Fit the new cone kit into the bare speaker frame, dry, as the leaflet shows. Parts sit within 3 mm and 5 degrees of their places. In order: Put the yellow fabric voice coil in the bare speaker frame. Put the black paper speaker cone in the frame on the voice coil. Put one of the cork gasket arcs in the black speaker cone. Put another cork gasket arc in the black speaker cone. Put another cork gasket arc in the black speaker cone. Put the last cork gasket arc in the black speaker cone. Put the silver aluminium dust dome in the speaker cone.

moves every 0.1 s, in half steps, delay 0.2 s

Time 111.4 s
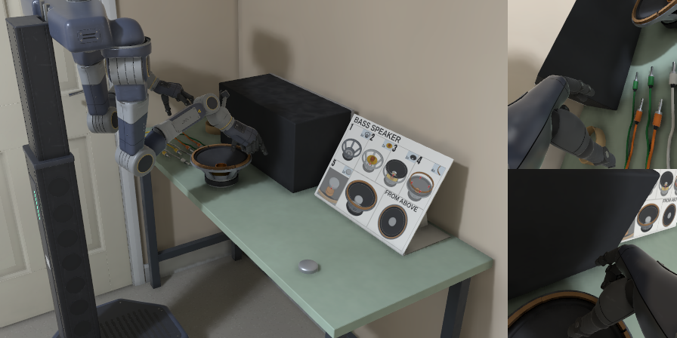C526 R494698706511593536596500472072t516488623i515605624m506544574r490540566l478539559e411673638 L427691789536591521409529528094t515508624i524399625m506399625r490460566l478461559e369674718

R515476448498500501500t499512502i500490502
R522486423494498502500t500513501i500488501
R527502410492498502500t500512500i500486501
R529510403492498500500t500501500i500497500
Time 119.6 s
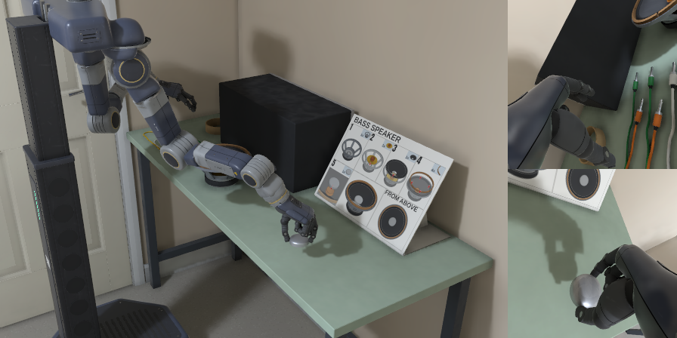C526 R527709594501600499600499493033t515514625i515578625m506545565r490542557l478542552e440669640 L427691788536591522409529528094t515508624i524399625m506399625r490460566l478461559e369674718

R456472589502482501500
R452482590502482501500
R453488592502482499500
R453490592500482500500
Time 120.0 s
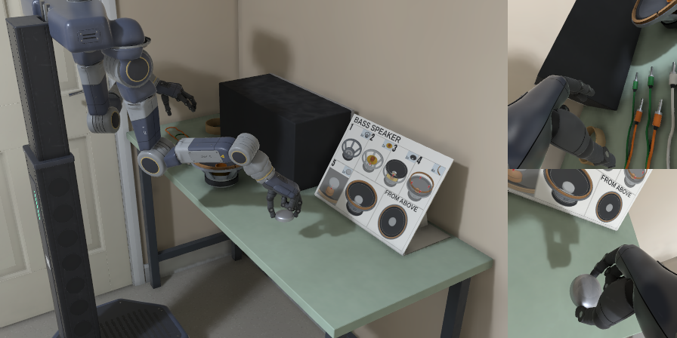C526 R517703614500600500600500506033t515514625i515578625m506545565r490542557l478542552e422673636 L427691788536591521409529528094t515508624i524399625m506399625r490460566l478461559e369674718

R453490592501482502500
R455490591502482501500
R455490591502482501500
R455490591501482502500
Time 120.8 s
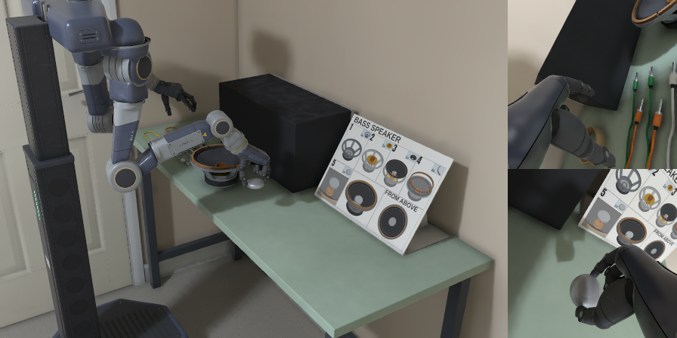C526 R497698655500600500594500533033t515514625i515578625m506545565r490542557l478542552e407674613 L427691788536591521409529528094t515508624i524399625m506399625r490460566l478461559e369674718

R455490591501484502500
R455488591501484502500
R455490591500482500500
R454494590500482500500
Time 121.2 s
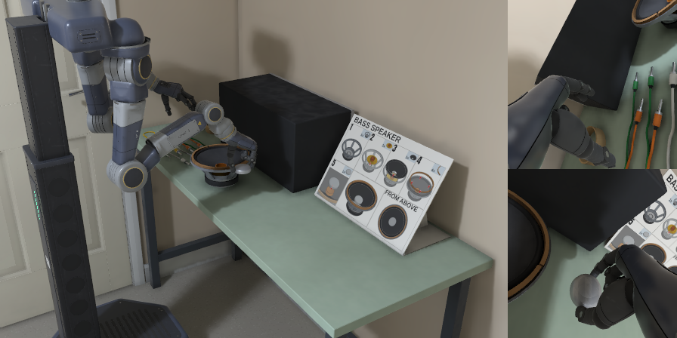C526 R487696676500600500589500545033t515514625i515578625m506545565r490542557l478542552e410674616 L427691788536591521409529528094t515508624i524399625m506399625r490460566l478461559e369674718

R454500590502482501500
R454512588502482501500
R458526582500484500500
R465534570499486498500
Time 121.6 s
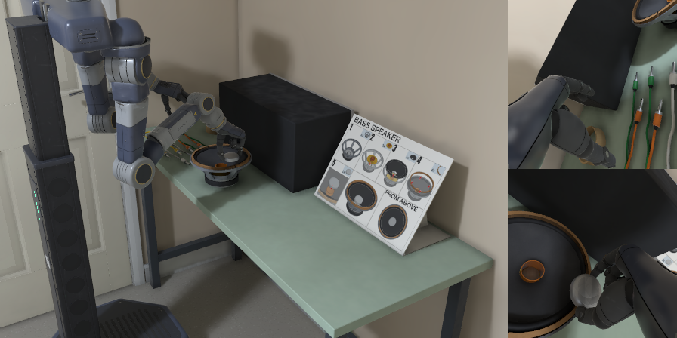C526 R477696697499600500582501557033t515514625i515578625m506545565r490542557l478542552e413675623 L427691789536591521409529528094t515508624i524399625m506399625r490460566l478461559e369674718

R471538554502490499500
R479532537502494499500
R486522525500494500500
R493510510
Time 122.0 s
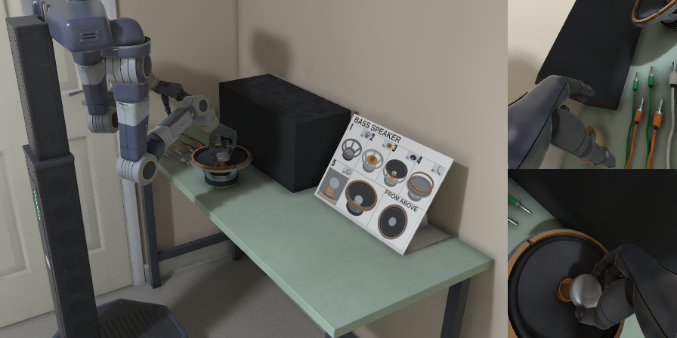C526 R470704710500600499577500564033t515514625i515578625m506545565r490542557l478542552e414675627 L427691789536591521409529528094t515508624i524399625m506399625r490460566l478461559e369674718

R498502501
hold
hold
hold
hold
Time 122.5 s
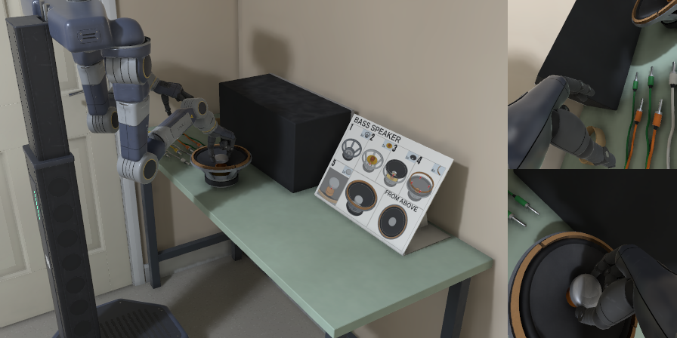C526 R470706711500600499576501565033t515514625i515578625m506545565r490542557l478542552e414675627 L427691789536591521409529528094t515508624i524399625m506399625r490460566l478461559e369674718

hold
R501498496
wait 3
R498510499502500499500
R498518501
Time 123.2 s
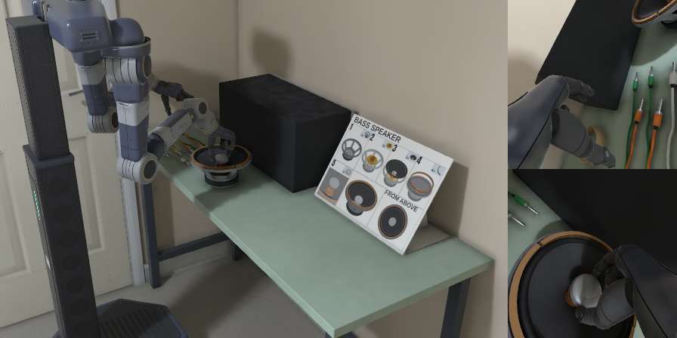C526 R470706711500600499576501565033t515514625i515578625m506545565r490542557l478542552e414675627 L427691789536591521409529528094t515508624i524399625m506399625r490460566l478461559e369674718

R498516501
R498514499
R498512499
R499508498
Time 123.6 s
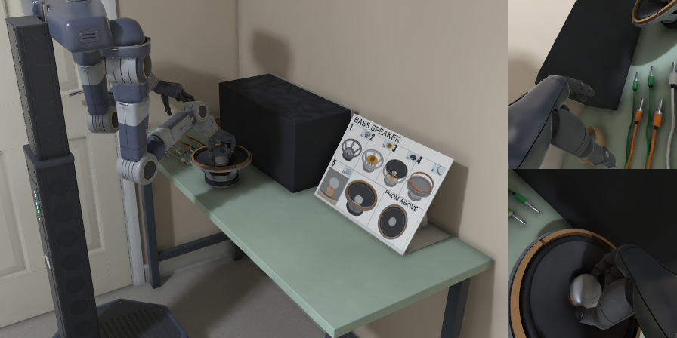C526 R470709711500600500576500565033t515514625i515578625m506545565r490542557l478542552e414675626 L427691789536591521409529528094t515508624i524399625m506399625r490460566l478461559e369674718

R499504498
hold
hold
R499498496
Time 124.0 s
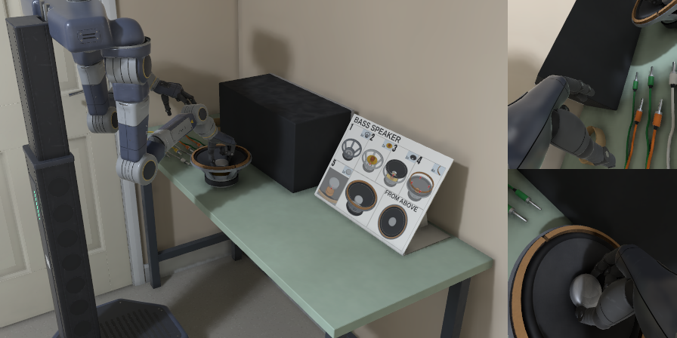C526 R470711711500600500576500565033t515514625i515578625m506545565r490542557l478542552e414675626 L427691789536591521409529528094t515508624i524399625m506399625r490460566l478461559e369674718

Rt500506499i500495500
R499498496t500502500i500498500
R499496498t500499500i500501500
R499494498t500497500i500502500
R499492498t500497500i500503500
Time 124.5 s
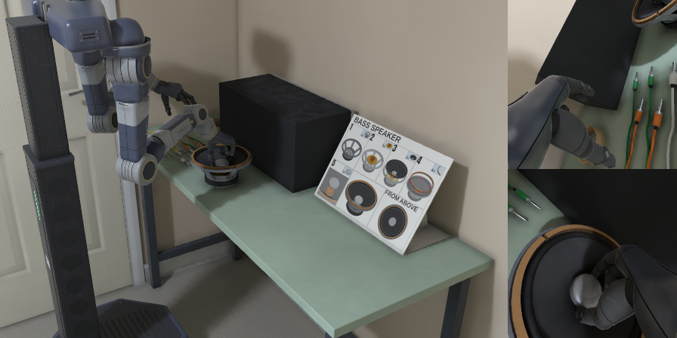C526 R470711711500600500576500565034t515513625i515579625m506545565r490542557l478542552e414675625 L427691789536591521409529528094t515508624i524399625m506399625r490460566l478461559e369674718

R499492498
R499490498m500499503r500500502l500499502
R499482498i500501500m500499505r501497503l500498504
R499474498m500500506r500499506l500500503
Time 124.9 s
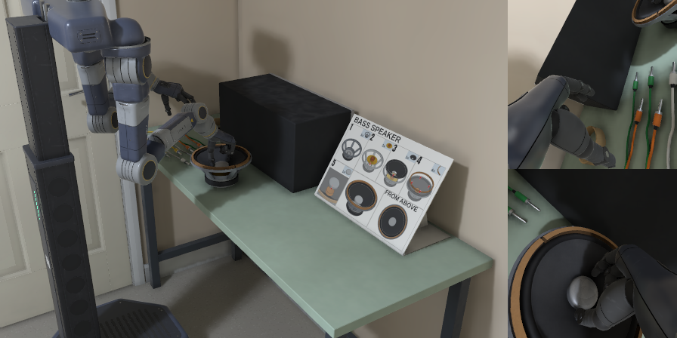C526 R470709711500600500576500565038t515511625i515582625m506544565r490542558l478541553e414675626 L427691789536591521409529528094t515508624i524399625m506399625r490460566l478461559e369674718

R499462498m500500506l500500503e496500516
R500448494t499496500i500505500r500500503l500500502e495500518
R510436475501494496500t499488500i500513500r500500502
R526432451502488491500t500481499i501519499m500500501r500500502l500500501
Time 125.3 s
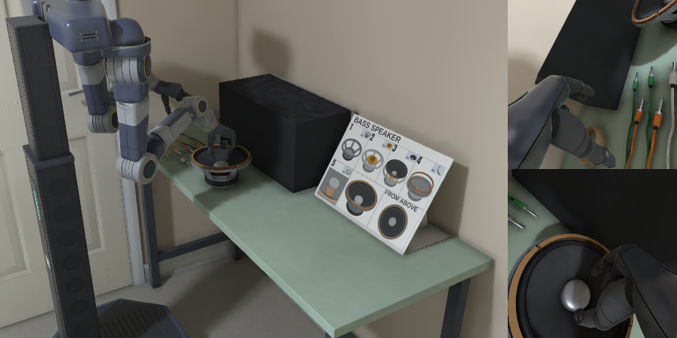C526 R470701711500600500576500565039t515510625i515583625m506544573r490540563l478540557e414675628 L427691789536591521409529528094t515508624i524399625m506399625r490460566l478461559e369674718

R538448427503482487500t501482498i501517498r500500502l501500501
R544468413503476482500i500511498
R547482408505472480500t500495499
R547488406505472480500l500499501
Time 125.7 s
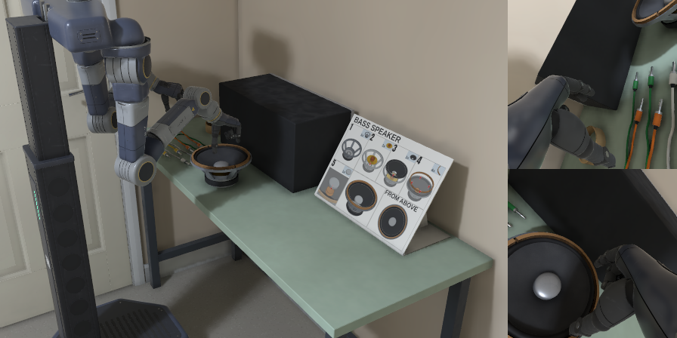C526 R478689696510599503566491574070t515490623i515604624m506544574r490540566l479540558e413675621 L427691789536591521409529528094t515508624i524399625m506399625r490460566l478461559e369674718

R548492406505472480500
R549492407505472480500
R548492410505472480500
R546494412503472481500
